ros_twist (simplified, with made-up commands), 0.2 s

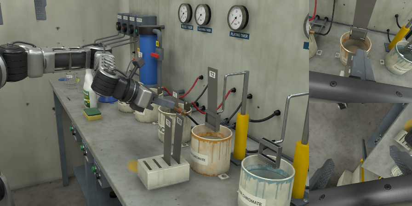R 277 34 513, 0 0 -100, 0 100 0, 110. L 482 370 247, 68 61 -41, 67 -74 0, 0. Camera 739 -478 547, -32 89 -32, 94 34 0

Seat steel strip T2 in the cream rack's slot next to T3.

right_twist: {linear: {x: 0.000, y: 0.000, z: 0.000}, angular: {x: 0.00, y: 0.00, z: 0.00}}
right_gripper: {position: 0.110}
left_twist: {linear: {x: 0.081, y: 0.081, z: 0.078}, angular: {x: -0.06, y: 0.07, z: 0.04}}
left_gripper: {position: 0.040}
